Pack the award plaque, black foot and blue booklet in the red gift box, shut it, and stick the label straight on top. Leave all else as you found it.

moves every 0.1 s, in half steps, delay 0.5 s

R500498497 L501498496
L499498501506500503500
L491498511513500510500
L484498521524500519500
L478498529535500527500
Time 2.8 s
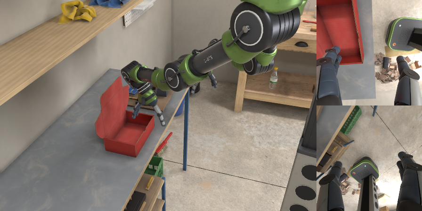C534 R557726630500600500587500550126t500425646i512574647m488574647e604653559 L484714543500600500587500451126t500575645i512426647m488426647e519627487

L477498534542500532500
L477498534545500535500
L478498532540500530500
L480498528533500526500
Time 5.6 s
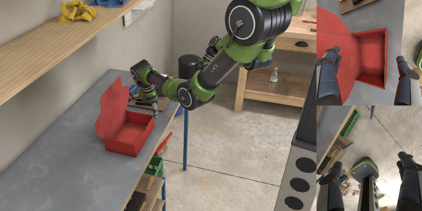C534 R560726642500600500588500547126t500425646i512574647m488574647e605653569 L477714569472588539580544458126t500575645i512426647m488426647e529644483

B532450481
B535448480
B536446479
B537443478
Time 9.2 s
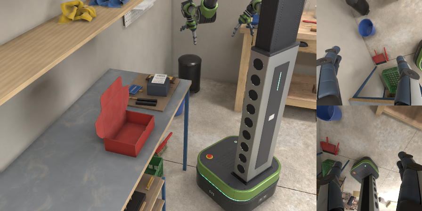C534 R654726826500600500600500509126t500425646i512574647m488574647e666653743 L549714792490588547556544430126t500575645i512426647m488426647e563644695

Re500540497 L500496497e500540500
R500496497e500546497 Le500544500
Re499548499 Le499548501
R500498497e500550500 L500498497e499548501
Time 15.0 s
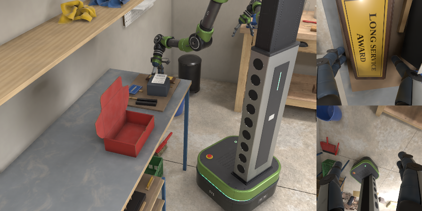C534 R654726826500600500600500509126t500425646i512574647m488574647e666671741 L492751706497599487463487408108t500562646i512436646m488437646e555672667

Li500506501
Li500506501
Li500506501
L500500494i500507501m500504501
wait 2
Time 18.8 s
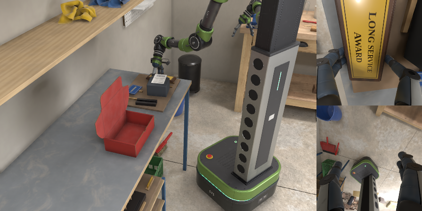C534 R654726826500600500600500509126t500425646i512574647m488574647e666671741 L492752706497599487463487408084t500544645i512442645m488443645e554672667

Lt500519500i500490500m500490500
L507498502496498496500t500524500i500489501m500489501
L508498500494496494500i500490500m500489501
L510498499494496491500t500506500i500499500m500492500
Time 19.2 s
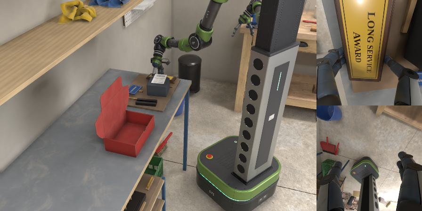C534 R654726826500600500600500509126t500425646i512574647m488574647e666671741 L492752706497599487463487408081t500539645i512441646m488442645e554672668

L510498499493496490500t500498500i500506500
L509498497i500508501m500498500
Li500508500
Li500508500m500501500
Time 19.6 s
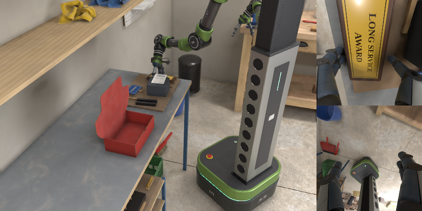C534 R654726826500600500600500509126t500425646i512574647m488574647e666671741 L493751707499599486463486408107t500557645i512431646m488435646e554671669

Lm500502500
Lm500503500
Lm500504501
L503498500m500505501
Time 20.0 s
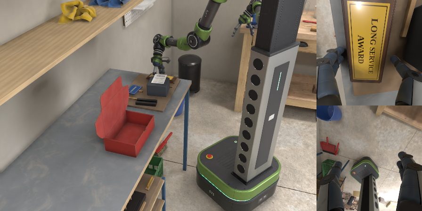C534 R654726826500600500600500509126t500425646i512574647m488574647e666671741 L494751707503599484465486408109t500559645i512436647m488430646e552671670

L513498504499502501500
L517498506m500505501
L513498504
L507498502500502500500
hold
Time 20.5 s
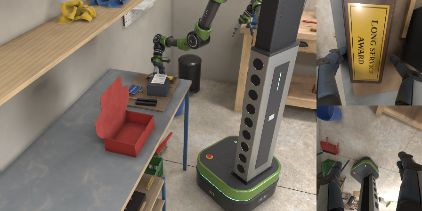C534 R654726826500600500600500509126t500425646i512574647m488574647e666671741 L495751707504598483465485408104t500558645i512442646m488432646e552670671

Lm500499500
Lm500501499
Lt500495500i500505500m500503499
L500498497t500487500i500513500m500511499
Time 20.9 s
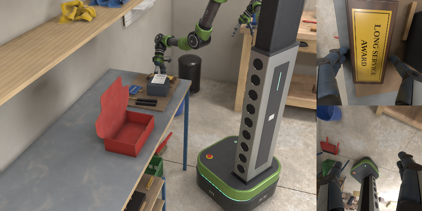C534 R654726826500600500600500509126t500425646i512574647m488574647e666671741 L497750708503598482464485408102t500558645i512442646m488436647e553671671

L499496499t500487500i500513500m500512500
Lt500494500i500506500m500513500
Li500501500m500501500
Lt500491500i500508500m500504501
Lt500482499i500515500m500509501
Lt500477497i500520499m500515500
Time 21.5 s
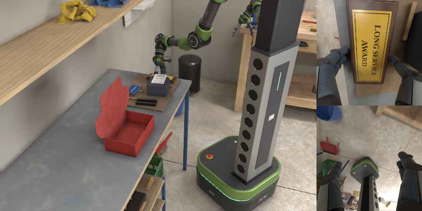C534 R654726826500600500600500509126t500425646i512574647m488574647e666671741 L497750708503598482463485408093t500554645i512447646m488440646e553671671

Lt500478498i500521499
L501494499t500477497i500524498m500517499
L501486499
L501472499
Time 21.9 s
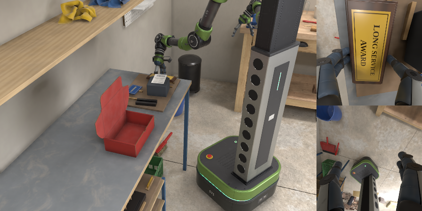C534 R654726826500600500600500509126t500425646i512574647m488574647e666671741 L496750708503598482463485408082t500548645i512450646m488449647e553671671

L500454497501502499500
L494428494503510500500
L486398488506522500500
L477390461506522500500
L467408417504510501500
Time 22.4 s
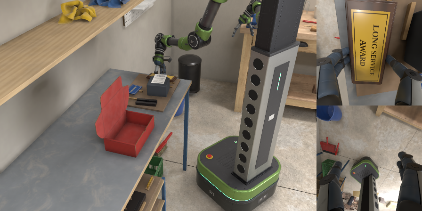C534 R654726826500600500600500509126t500425646i512574647m488574647e666671741 L497750708503598482463485408079t500546645i512450646m488450647e553671670

L464440376503494503500
L466466352503480503500
L474482341501470501500
L480490338503462500500
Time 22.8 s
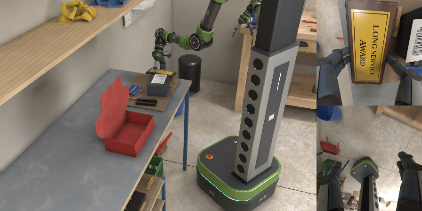C534 R654726826500600500600500509126t500425646i512574647m488574647e666671741 L496739708502599484459486410079t500546645i512450646m488450647e556672667

L484494337501456499500
L486498336501452499500
L489502336501446499500
L489504339504442501500
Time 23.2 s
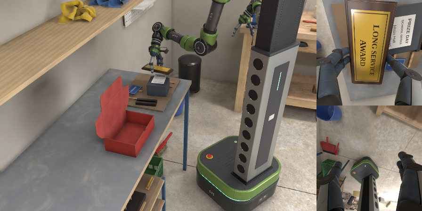C534 R654726826500600500600500509126t500425646i512574647m488574647e666671741 L490727692501599487458488410079t500546645i512450646m488450647e561675657

L490506346504438504500
L493510357504438510500
L495512374504438513500
L498514388504438518500
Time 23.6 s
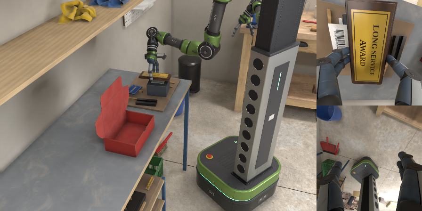C534 R654726826500600500600500509126t500425646i512574647m488574647e666671741 L487726665505599490480491402079t500546645i512450646m488450647e565676649

L500514402505438520500
L501514415505438523500
L504514427507440524500
L504514435507440524500
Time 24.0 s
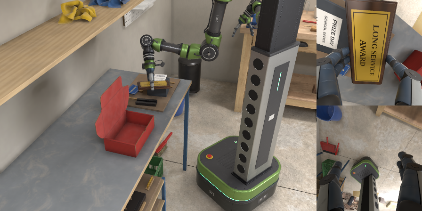C534 R654726826500600500600500509126t500425646i512574647m488574647e666671741 L485727639506600495514494401079t500546645i512450646m488450647e565677646

L505512442507440524500
L505512448507440524500
L504510452509442524500
L502508456509442524500
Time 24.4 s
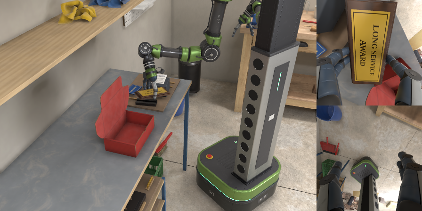C534 R654726826500600500600500509126t500425646i512574647m488574647e666671741 L484730621494600499552502415079t500546645i512450646m488450647e565677643

L502506459511442523500
L502506462510440521500
L502506462511440520500
L502506465512440519500
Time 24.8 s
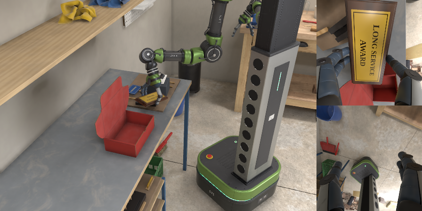C534 R654726826500600500600500509126t500425646i512574647m488574647e666671741 L485732612482598499574513434079t500546645i512450646m488450647e566677642

L503504466514440517500
L502502468515440516500
L501500469515440516500
L501500469517440514500
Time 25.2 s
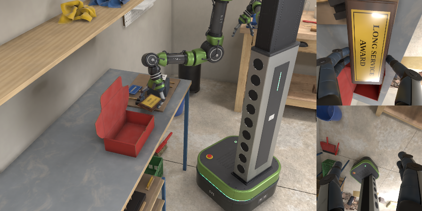C534 R654726826500600500600500509126t500425646i512574647m488574647e666671741 L485733606470595496589527463079t500546645i512450646m488450647e567677642

L499500470518438513500
L499500470518438510500
L499498470520440509500
L499498470521440507500
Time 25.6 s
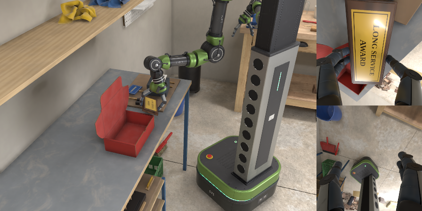C534 R654726826500600500600500509126t500425646i512574647m488574647e666671741 L485734599462592490592539503079t500546645i512450646m488450647e568677641

L498498472521440507500
L496496473523440506500
L496494473524440505500
L496494473525440503500
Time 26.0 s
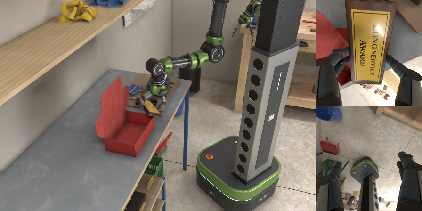C534 R654726826500600500600500509126t500425646i512574647m488574647e666671741 L484734595459590486584543534079t500546645i512450646m488450647e567677640

L493494473524442502500
L492492472525442500500
L489492472525442500500
L489490472527442499500
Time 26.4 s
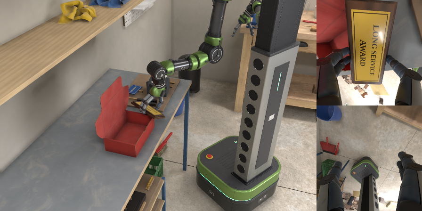C534 R654726826500600500600500509126t500425646i512574647m488574647e666671741 L483734590462591482561539569079t500546645i512450646m488450647e564676637

L486490471526442498500
L486488471527442496500
L482488470526440495500
L482488470524440493500
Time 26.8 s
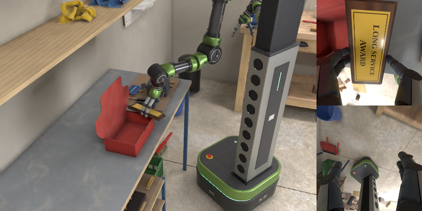C534 R654726826500600500600500509126t500425646i512574647m488574647e666671741 L482734586466593483537530588079t500546645i512450646m488450647e562676634

L478488468523440492500
L476490470523440492500
L472492468520440492500
L471494467517440492500
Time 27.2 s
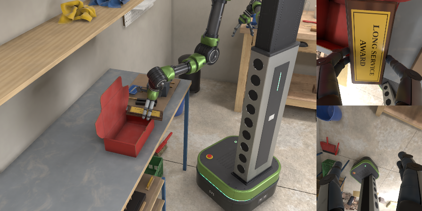C534 R654726826500600500600500509126t500425646i512574647m488574647e666671741 L480732581473595487505515599079t500546645i512450646m488450647e558674629

L468496467513438490500
L465496467510438490500
L464500468506438492500
L461502465503436494500
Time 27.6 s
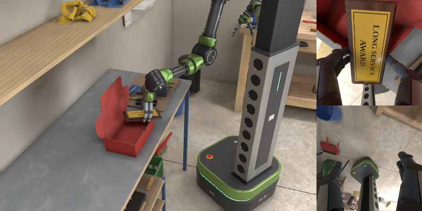C534 R654726826500600500600500509126t500425646i512574647m488574647e666671741 L477731577481598492471502596079t500546645i512450646m488450647e554673624

L461504468500440494500
L461502471497446497500
L466500477497454500500
L475500480496464501500
